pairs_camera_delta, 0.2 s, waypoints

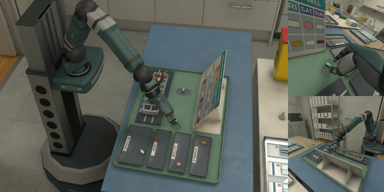R 117 95 1646, 32 58 75, 40 63 -66, 11, tips 15 28 124, 16 65 126, 6 43 74. Base. Camera 1275, -3 -71 -70

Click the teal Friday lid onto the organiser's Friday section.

position x=+0 y=+0 z=+0 rotation rx=+0.3 ry=+0.5 rz=+0.2 grip=+1 thumb thumb_x=+0 thumb_y=-1 thumb_z=+0 index index_x=+0 index_y=+0 index_z=+0 middle middle_x=+0 middle_y=+0 middle_z=+0 | base forward=+0 left=+0 turn_left=+0.0
